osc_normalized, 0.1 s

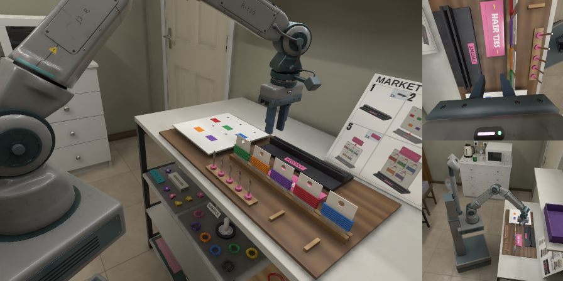R 538 -314 137, 1 0 -100, -91 41 -1, 33. Base. Camera -79 -477 409, 76 45 -47, 53 -85 5

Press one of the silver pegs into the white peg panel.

[-0.105, 0.108, -0.005, 0.000, 0.000, 0.000, 0.43, 0.000, 0.000, 0.000]
